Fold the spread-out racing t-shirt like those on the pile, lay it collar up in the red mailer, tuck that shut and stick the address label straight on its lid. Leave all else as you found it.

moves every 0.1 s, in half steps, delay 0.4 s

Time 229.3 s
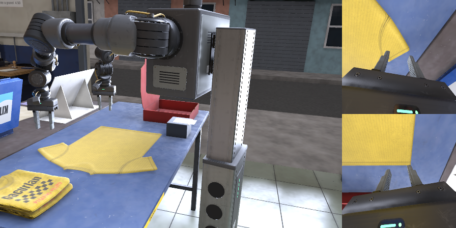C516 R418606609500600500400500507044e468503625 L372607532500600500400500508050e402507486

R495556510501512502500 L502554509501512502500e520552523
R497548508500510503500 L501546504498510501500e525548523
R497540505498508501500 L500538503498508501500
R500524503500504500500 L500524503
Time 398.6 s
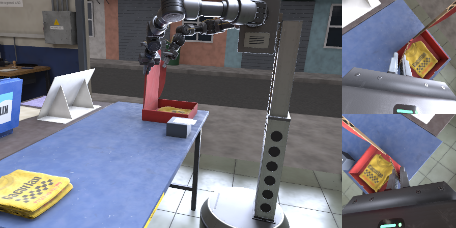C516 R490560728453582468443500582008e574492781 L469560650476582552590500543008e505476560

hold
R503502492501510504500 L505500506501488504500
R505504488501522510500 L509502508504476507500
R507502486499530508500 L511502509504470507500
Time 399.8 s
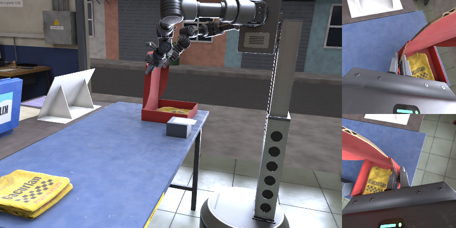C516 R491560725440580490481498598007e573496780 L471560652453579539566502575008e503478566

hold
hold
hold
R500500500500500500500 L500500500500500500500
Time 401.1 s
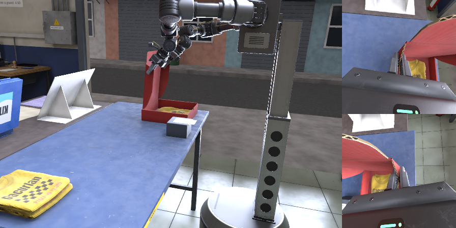C516 R491560723439579504506500600007e567497773 L472560653445579528545500589007e502477578

R499502490500530500500e455466446 L505502509500470500500
R499502490500530500500e457466445 L504502507500470500500e505490570
R499500490500530500500e460466442 L504502507500470500500e511480576
R499500493500528500500e464466444 L502502509500470500500e514472576
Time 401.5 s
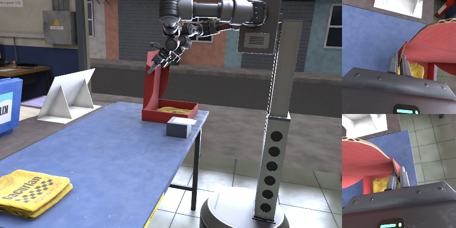C516 R491560722440579514524500597007e561496767 L473560654441579518529500596007e501477586

R499500493500526500500e468468446 L502500509500474500500e514474567
R499500493499524498500e473474452 L502500506500476500500e513482558
R499500493499522498500 L501500504500478500500e514484549
R498500494500518500500e483486462 L501500504500482500500
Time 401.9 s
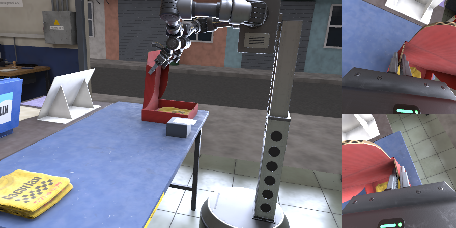C516 R491560720444578526543502590007e553489757 L474560655439579506508499600007e502475599

R499500496502514499500 L501500504500486500500e511488533
hold
Re495492488
hold
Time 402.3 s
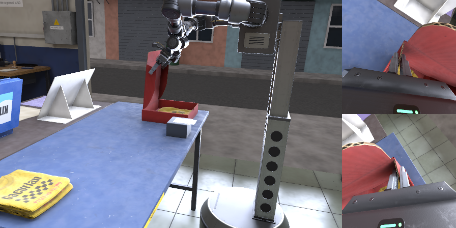C516 R491561719448579533557503582007e548484748 L474561656438579497492498600007e505471610

hold
hold
hold
R503500497500492500507e501484507 L504500499499508498507
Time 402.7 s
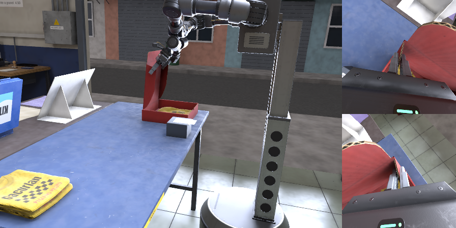C516 R491561719450579536561502580007e547483745 L474561656438578494488497599007e506470613

R504498499502484499517e502472514 L506500495497516500517
R506498500502478499500e507464520 L503500492497522500500
R504500502502476499522e507466523 L502500493497524500510
R504500505502474499500 L500500494498524501500
R504500505502476499509 L500500494498524501509
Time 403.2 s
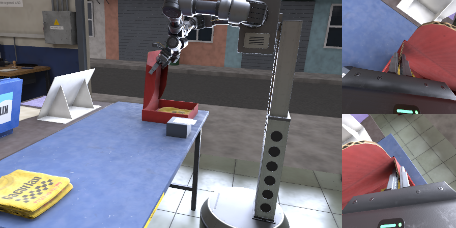C516 R491561719449579535559503580007e547481745 L474561656438579495489498599012e506470613

R502500506502478499500 L500500494499522498500
R501500504502480499506 L499498496500520500506
R501500504501484502500 L499498496500516500500
R503498503501488502500 L499500496498512501500
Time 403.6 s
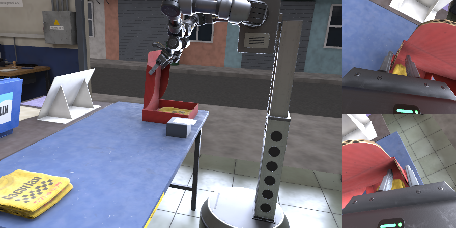C516 R492561719444579527545501589035e549475750 L474561655438578504506499600035e504468606

hold
L501500502500502500500
L501500502
hold
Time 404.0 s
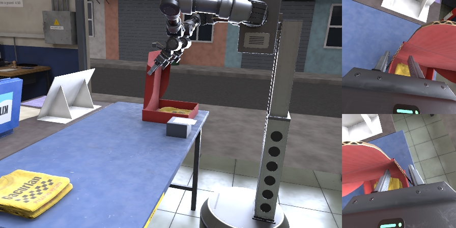C516 R492561720441578520532500595050e552475756 L474560654439578512520500598050e503468599

hold
R506502500498500501510 L503502495501500502510
R511504501500500503516 L508502491501502502516
R518504500500500503500 L515502490501502502500
R523502496501500502517 L519500488501500502506
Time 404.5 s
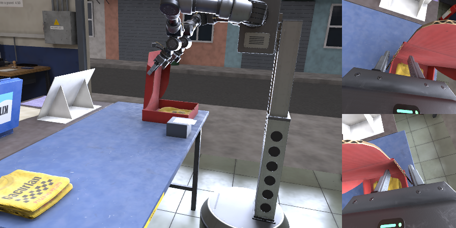C516 R492560720441578519530500595050e553475758 L474560654439578514522500597050e502468597

R526502496500500500500 L522502489
R523502496 L520502490500500500500
R519500497 L517502493
R513500497 L513502497
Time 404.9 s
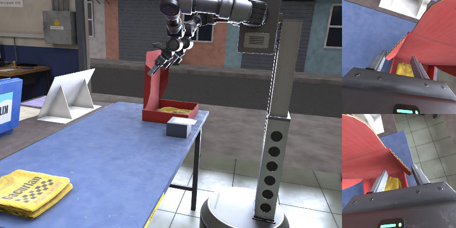C516 R495561720439577519530500595068e553475759 L476561652439578515523500597069e502468596

L507500499
hold
hold
L500500500
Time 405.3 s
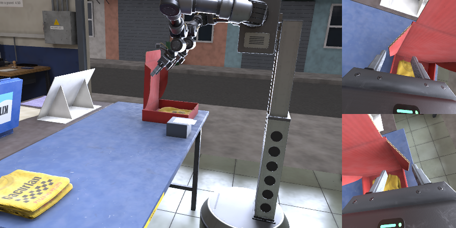C516 R499561720439577518530500595068e554476759 L480561651439577515523499597069e502468596

hold
R504500502496500498485 L502500496503500497484
R507500505490500498500 L505500493508500493500
R511498506482500497468 L506498489514502488468
R512498508479498497500 L509498486517502485500
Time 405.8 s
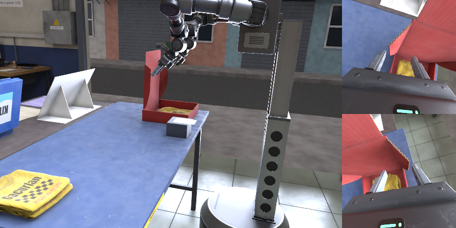C516 R499561719440577519530500595068e553475759 L480561650439578515523500597069e502468596

R514498509476498497475e544502560 L508498482518502484470
R515496511473498497500 L508498482520502483500
R513496512471498494485 L505498482523502480485
R515498511468498494500 L504498483524502479500e513516403
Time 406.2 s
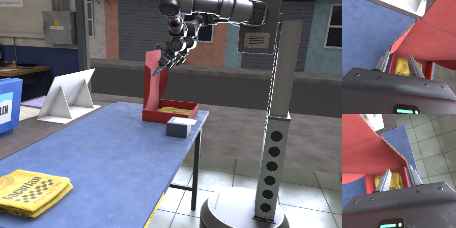C516 R501561720441580512530508595038e556476764 L481561649443580520523492597043e502468590

R513498512466498495494 L501496483526502478494e516516409
R515498514466498495500 L497496484526502478500e523520411
R513498518466498495500 L491498481527502476500e524524415
R509498519465498494500 L486498478527502476500
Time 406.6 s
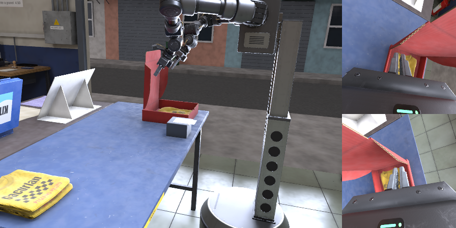C516 R503561723444582496529525592003e566477776 L483561645454582532522475594005e502470572

R503498524463498495500 L483498475527502476500
R498496528463498495500 L482496476528502478500
R494496527465498494500 L483498480527502476500
R489496523465498494500 L484496488527502476500
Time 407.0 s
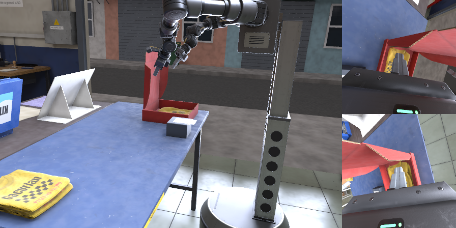C516 R506561726447581476530544585000e579481786 L482560642467582548518456588000e507474555

R480498517466498495500 L485498498524502479500
R471502512473498497500 L481502509521502481500
R461508507479498497500 L472506522518502484500
R453514501480500496500 L461514532515502487500
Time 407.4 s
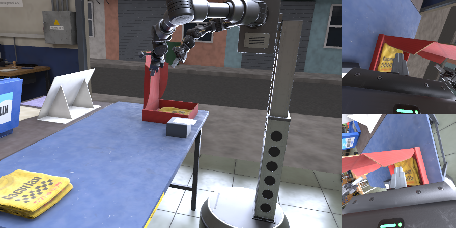C516 R506560730451576458531561573000e589485793 L479560638479576561511440579000e512479542

R451514495482500497500 L460516533514500488500
R457514487483500496500 L465514530514500488500
R472508480487500498500 L486510526511500491500
R491504468492500499500 L508502525507500496500
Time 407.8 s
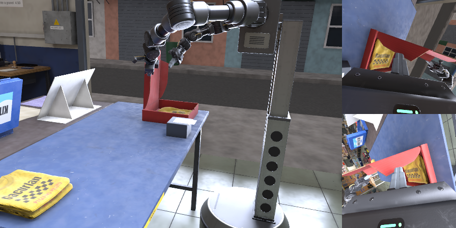C516 R499560733454567442532574559000e588489792 L473560640491567574503426567000e513484541

R504500465 L523500523
R510500472 L523498517e497496505
R510500481 L519500513
R508500482 L516500512
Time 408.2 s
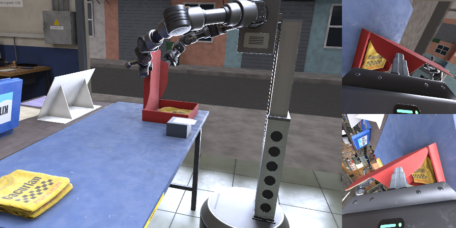C516 R492563731456562435534579551000e582494787 L468563645496562579498421562000e510490548

R510502481 L518502511
R513502481 L521502508
R520504483 L524504503
R525506483e512500508 L530506500
